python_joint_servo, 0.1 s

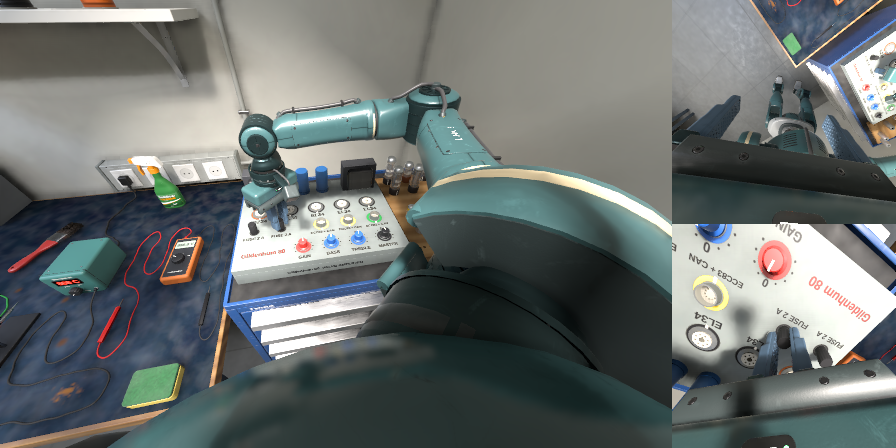R joints 96 59 -99 108 91 -85 -135, 439 -270 83, 0 0 -100, -7 100 0, 17. L joints 162 21 -125 74 -28 110 -137, 360 142 491, 0 0 -100, 0 -100 0, 110. Torso joints 487. Base. Head -49 44. Camera 82 -62 458, 46 -54 -70, -76 -65 0
right.servo_j([1.668, 1.024, -1.726, 1.885, 1.597, -1.483, -2.358])
right.gripper.move(0.017)
left.servo_j([2.830, 0.365, -2.177, 1.296, -0.494, 1.918, -2.387])
left.gripper.move(0.110)
torso.move(0.487)
base.move(0.000, 0.000, 0.000)
head.move(-0.863, 0.775)

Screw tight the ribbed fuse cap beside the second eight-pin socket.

right.servo_j([1.667, 1.023, -1.732, 1.886, 1.593, -1.477, -1.876])
right.gripper.move(0.013)
left.servo_j([2.829, 0.366, -2.178, 1.301, -0.494, 1.914, -2.386])
torso.move(0.488)
head.move(-0.860, 0.774)
